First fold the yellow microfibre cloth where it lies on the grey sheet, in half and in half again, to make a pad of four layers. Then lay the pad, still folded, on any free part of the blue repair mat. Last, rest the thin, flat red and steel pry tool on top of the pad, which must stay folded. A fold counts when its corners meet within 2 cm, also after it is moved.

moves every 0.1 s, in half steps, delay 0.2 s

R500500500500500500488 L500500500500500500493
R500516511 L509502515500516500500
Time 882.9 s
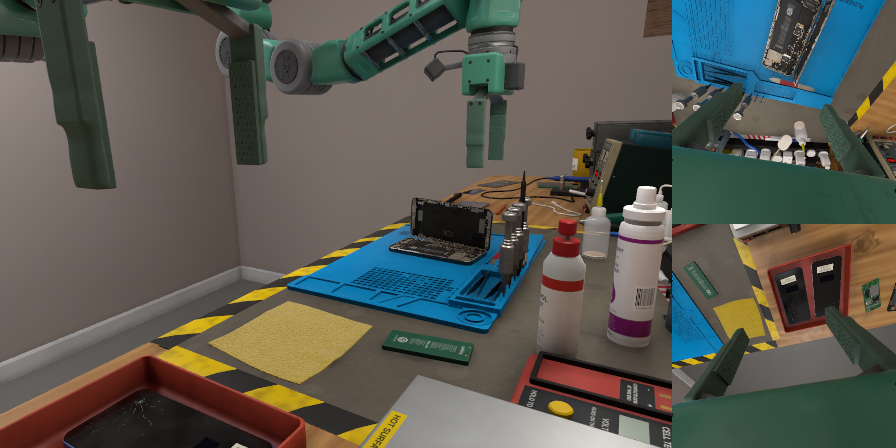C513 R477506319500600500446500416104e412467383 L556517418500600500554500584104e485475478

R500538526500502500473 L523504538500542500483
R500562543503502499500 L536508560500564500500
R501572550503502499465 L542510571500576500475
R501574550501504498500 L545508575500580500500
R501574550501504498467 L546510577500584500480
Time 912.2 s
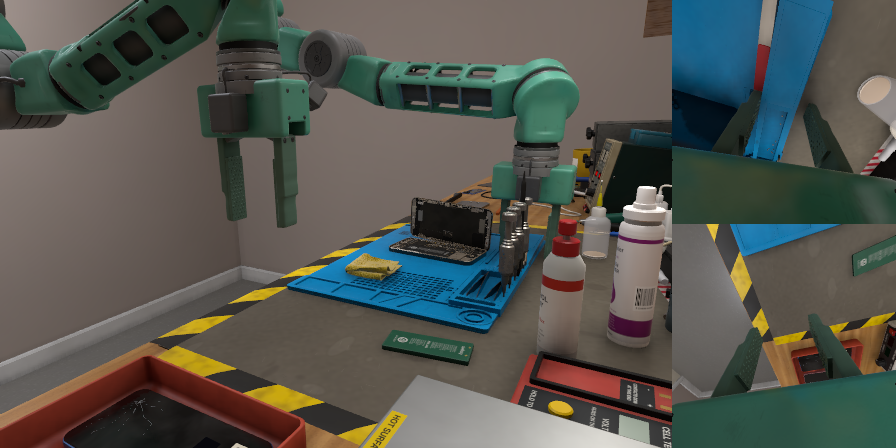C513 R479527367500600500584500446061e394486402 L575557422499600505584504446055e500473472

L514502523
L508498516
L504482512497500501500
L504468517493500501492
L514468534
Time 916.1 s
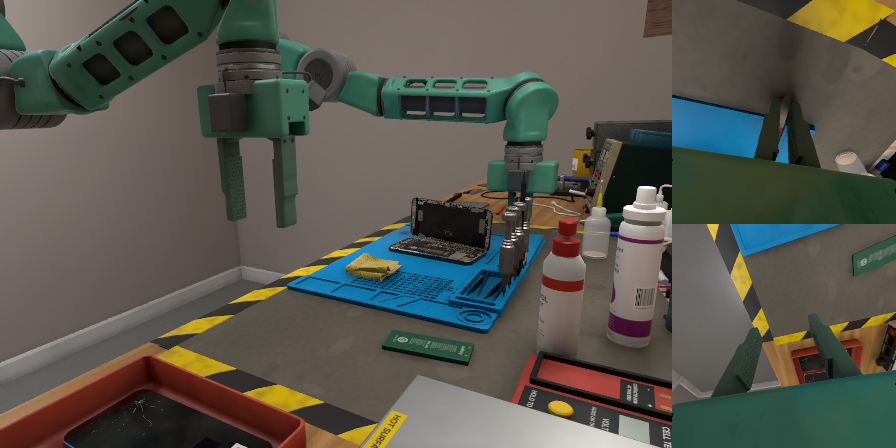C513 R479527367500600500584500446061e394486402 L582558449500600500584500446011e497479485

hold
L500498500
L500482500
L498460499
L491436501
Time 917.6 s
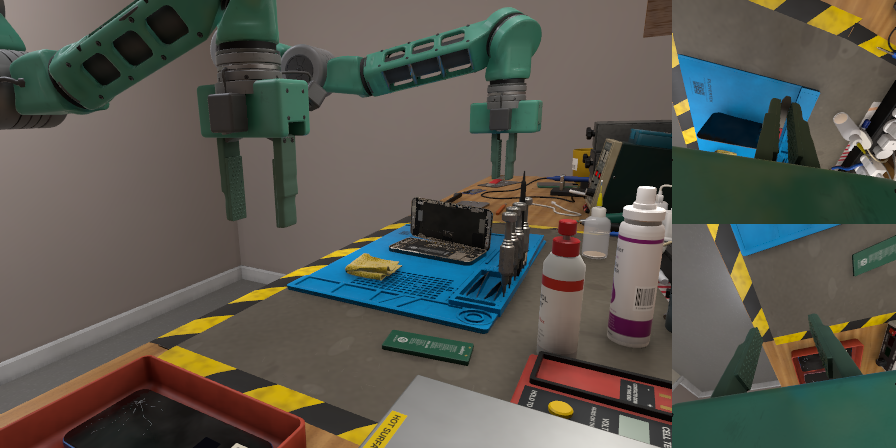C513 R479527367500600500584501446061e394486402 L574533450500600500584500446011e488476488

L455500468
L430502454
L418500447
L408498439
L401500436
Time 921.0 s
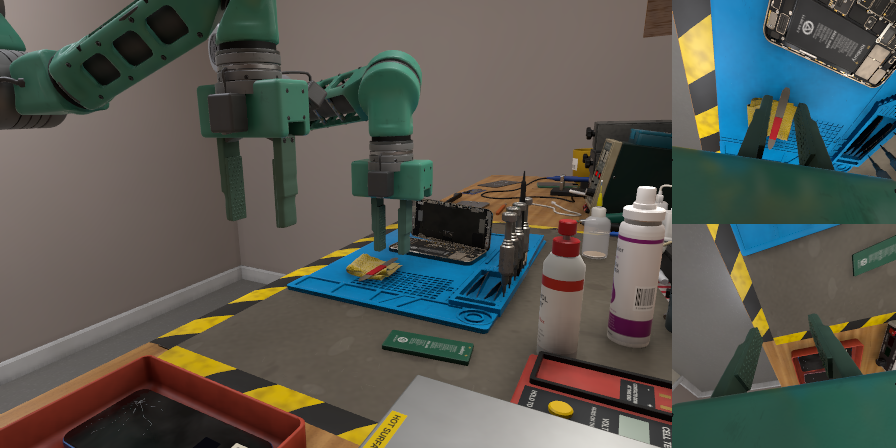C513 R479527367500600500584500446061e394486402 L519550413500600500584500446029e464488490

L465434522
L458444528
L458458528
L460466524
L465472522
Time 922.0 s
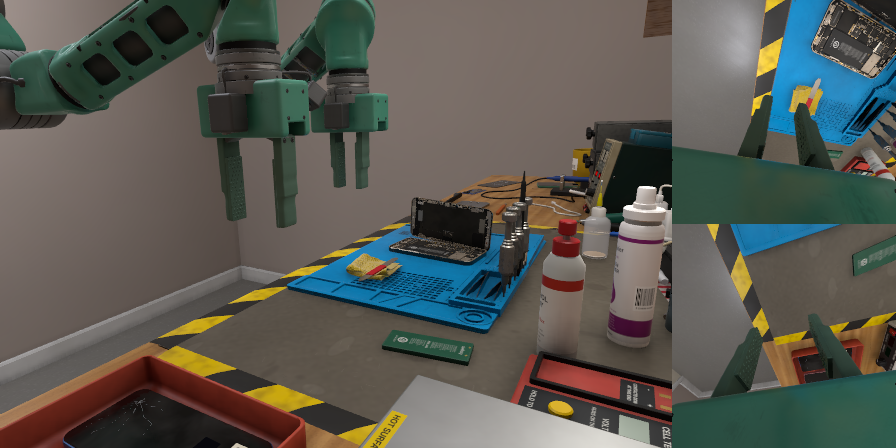C513 R479527367500600501584501446061e394486402 L505529422500600500584500446029e456484501

hold
hold
hold
hold
hold
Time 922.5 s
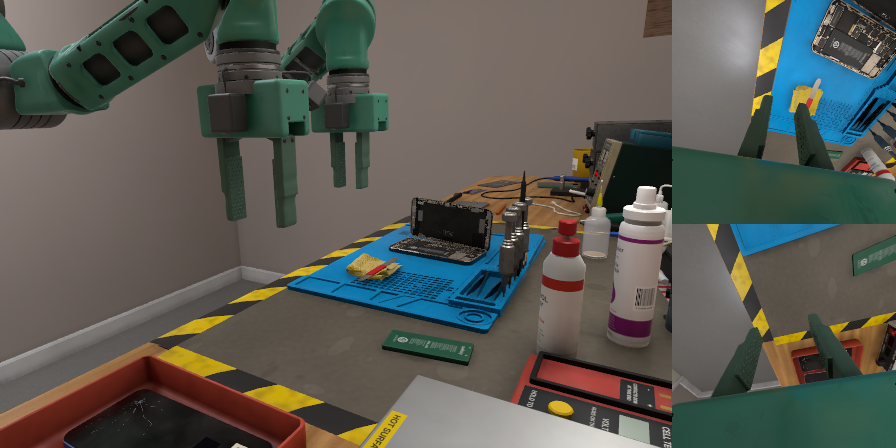C513 R479527367500600500584500446061e394486402 L505529422500600500584500446029e456484501

hold
hold
hold
hold
hold
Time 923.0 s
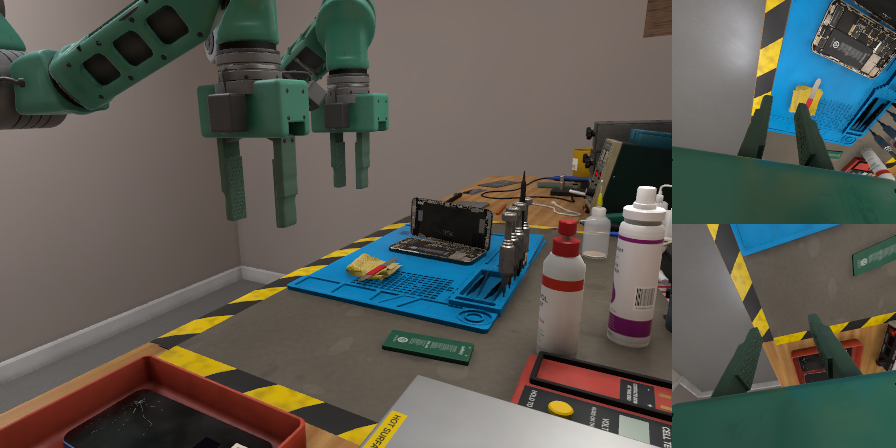C513 R479527367500600500584500446061e394486402 L505529422500600500584500446029e456484501

done
